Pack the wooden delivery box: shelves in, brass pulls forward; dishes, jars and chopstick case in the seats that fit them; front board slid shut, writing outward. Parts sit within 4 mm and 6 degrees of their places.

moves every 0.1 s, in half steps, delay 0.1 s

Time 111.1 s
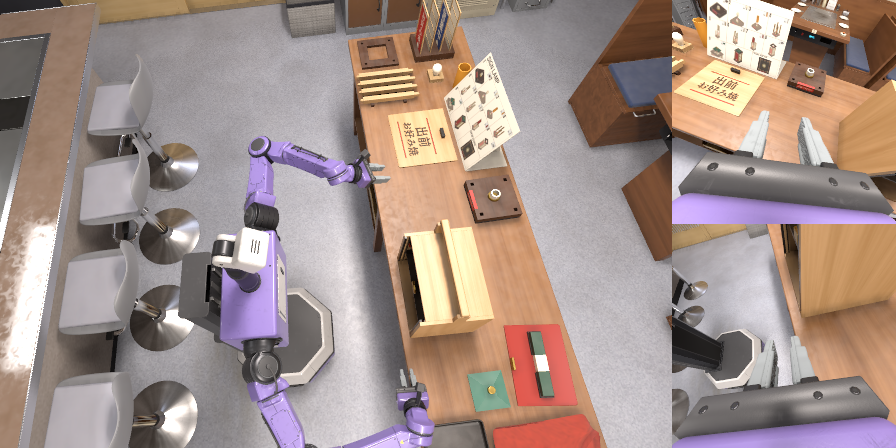C566 R544870280495564577600500506021e466833215 L530831450580552529534500406041e416825473

B557500495
B563499494
B567499494
B569500496
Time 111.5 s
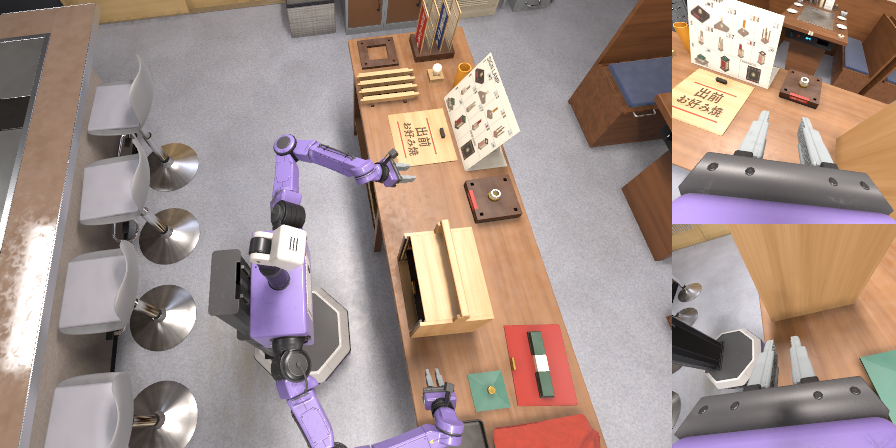C566 R570870279496564577600500505021e494833216 L560831450581552527532500405041e449825475

B569500497
B568500495
B564499494
B559500495
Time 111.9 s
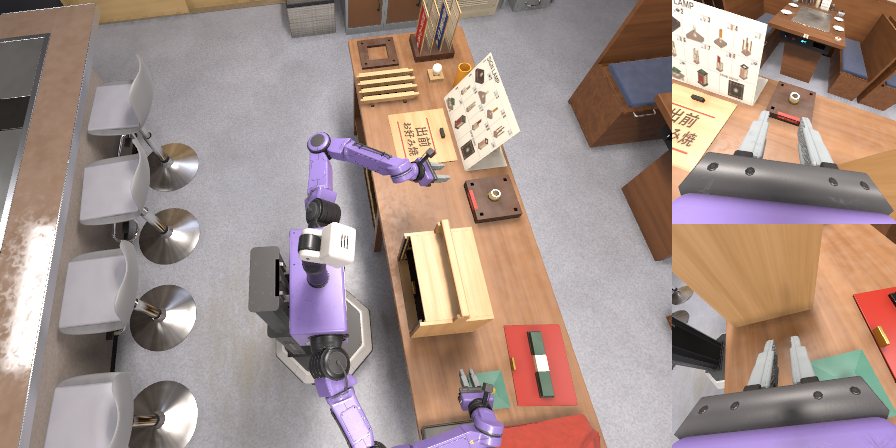C566 R595870280497564577600501504021e515833217 L586831450581552527532500405041e472825476

B553500496
B545500497
B535500496
B525500498
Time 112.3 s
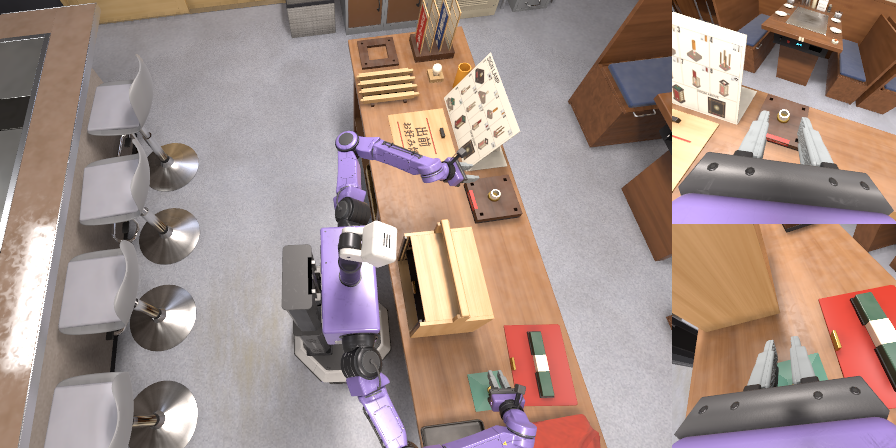C566 R617871279498564577600501503021e536833217 L611832450581553526530500405041e496825477

B514500499
hold
hold
hold
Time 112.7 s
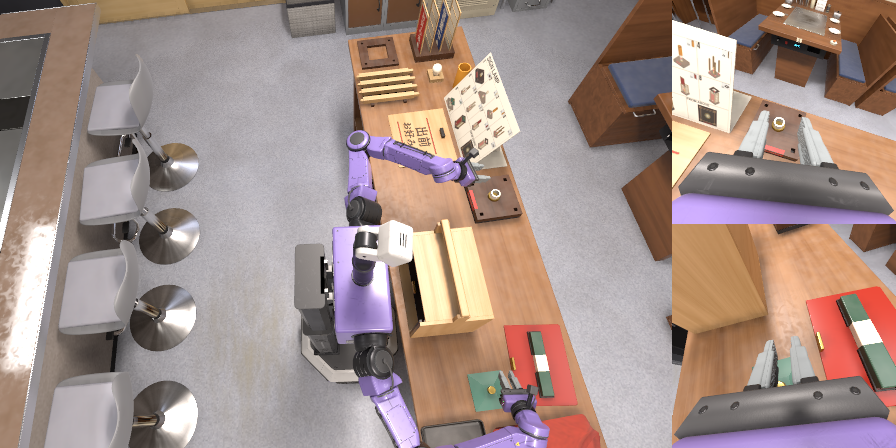C566 R624871279498564577600501502021e543833218 L618832450581553525530500405041e504825477

hold
hold
hold
hold
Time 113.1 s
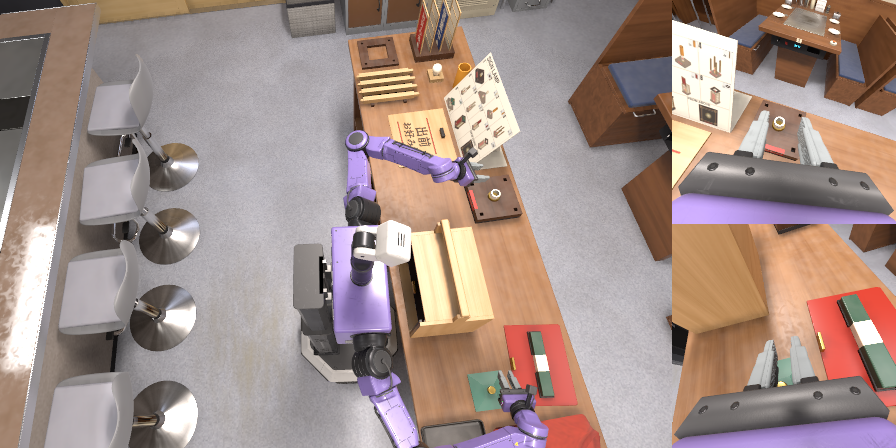C566 R623870279498564577600501502021e543833218 L618831450581552525530500405041e504825477

hold
hold
R500500500
hold
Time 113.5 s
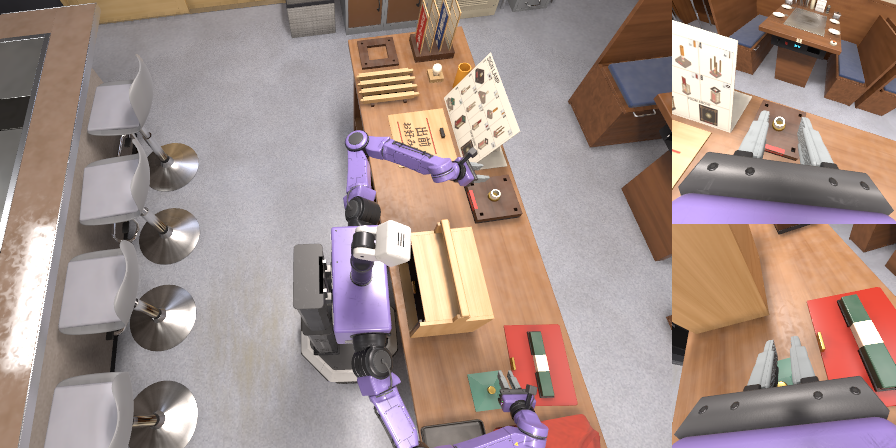C566 R623870279498564577600501502021e543833218 L618831450581552525530500405041e504825477

hold
L499512523499490502500
L498528552499478504500
L498554595496460509500
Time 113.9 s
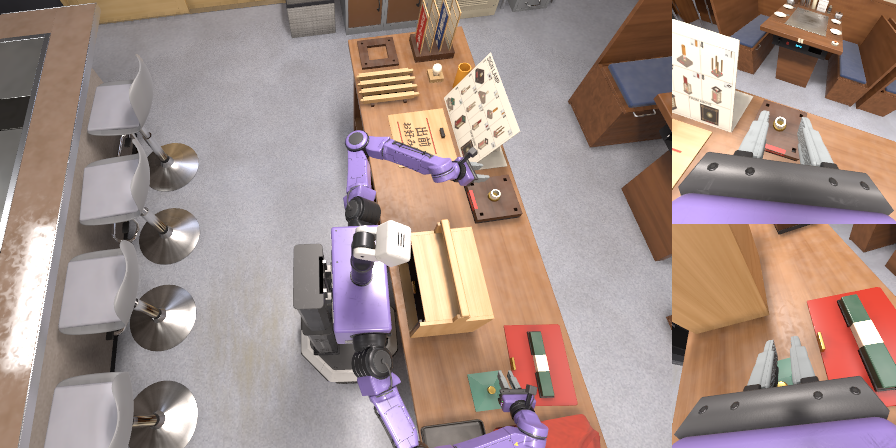C566 R623870279498564577600501502021e543833218 L618832451580553527532500405041e504825477

L498574628495446512500
L494586647493436512500
L490590657493432512500
L486592657492430510500
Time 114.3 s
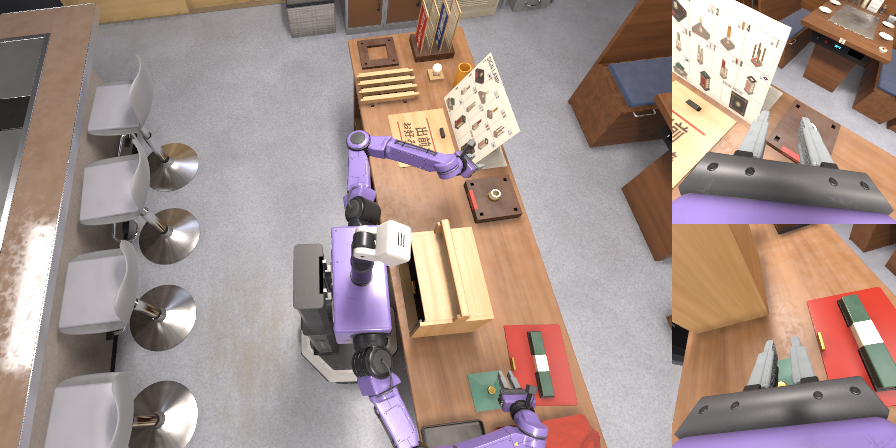C566 R623870279498564577600501502021e543833218 L617844471566559547558499419041e504825477

L484592656492428510500
L479590655492428508500
L475590654492426508500
L468590651491426506500
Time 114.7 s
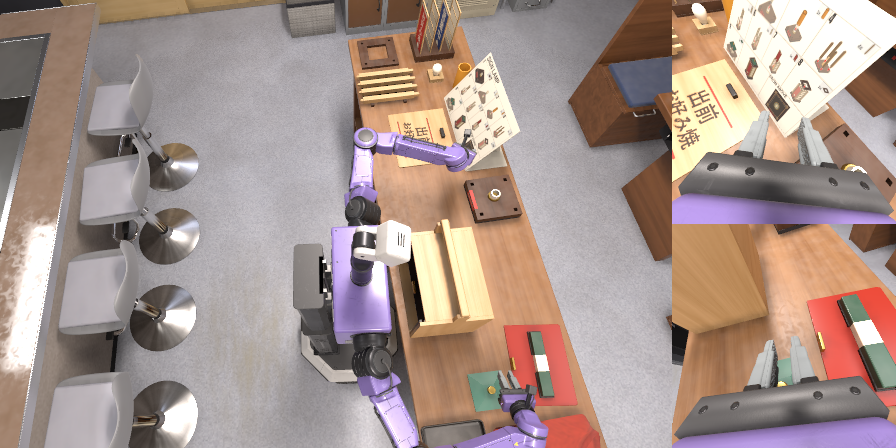C566 R623870279498564577600500502021e543833218 L614861500536565567588500452041e512820477

L461590649493426504500
L457590646492426502500
L455584640494428499500
L460570618494440499500
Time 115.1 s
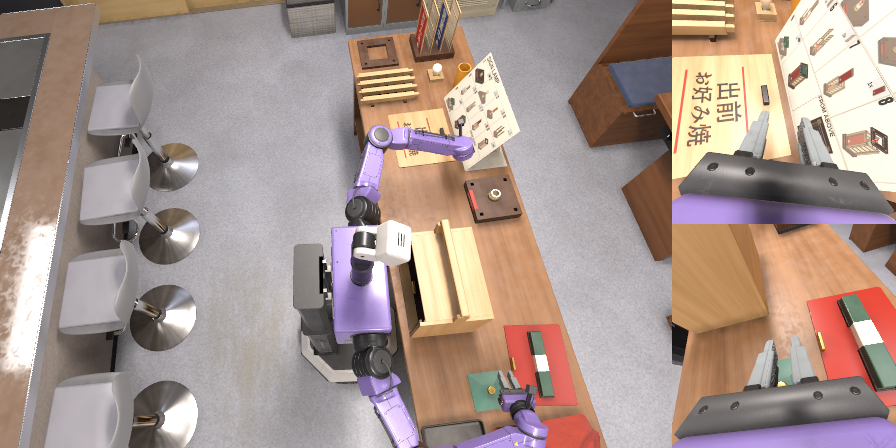C566 R623870279498564577600500502021e543833218 L608874522509569572599501487041e521815476

L470552589495454497500
L481532552498472499500
hold
L497504507
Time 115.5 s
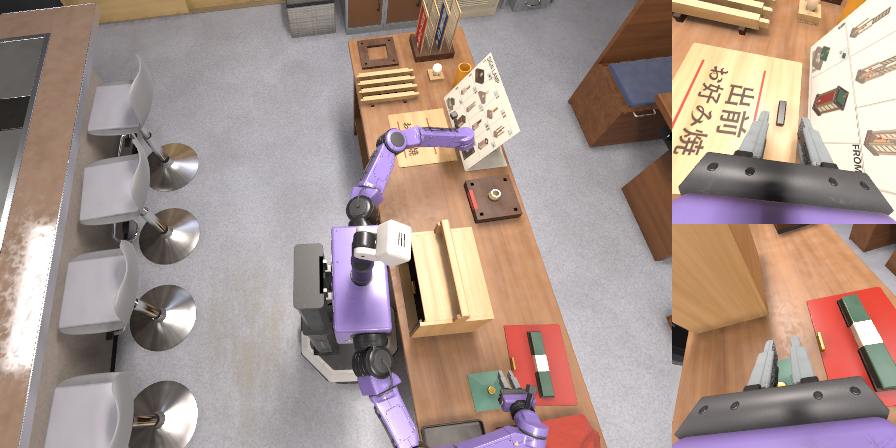C566 R623870279498564577600501502021e543833218 L603883536491571570599500512041e533815472

hold
hold
hold
L498514511
L497530521
